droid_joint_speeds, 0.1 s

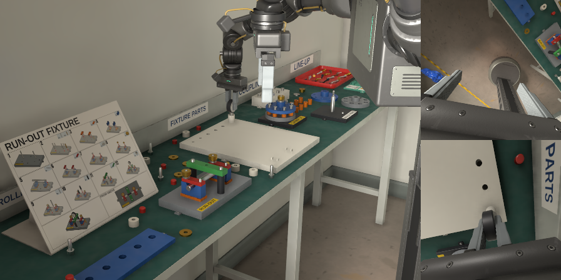R joints 78 60 -126 49 -49 23 -147, 450 -694 64, 0 0 -100, 84 -55 0, 18. L joints 144 47 -124 128 -76 33 165, 401 329 442, 0 0 -100, 0 -100 0, 110. Torso joints 887. Base. Camera 487 1482 781, 2 -93 -37, -100 -2 0

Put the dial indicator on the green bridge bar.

[0.01, 0.03, 0.01, 0.05, 0.01, -0.05, 0.01, 0.89, 0.00, 0.00, 0.00, 0.00, 0.00, 0.00, 0.00, 0.00, 0.000, 0.000, 0.000, 0.00]
